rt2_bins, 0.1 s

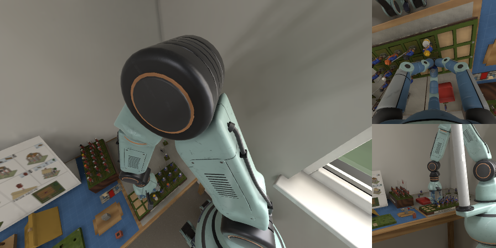R 284 166 59, 4 -1 -100, 70 72 2, 6, tips 0 -10 146, 9 6 145, -11 6 146. Base. Head -41 46. Camera 34 157 698, 53 -46 -72, -65 -76 0

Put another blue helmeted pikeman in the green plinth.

0 127 128 127 128 128 128 255 128 128 128 128 128 128 128 128 128 128 128 128 128 128
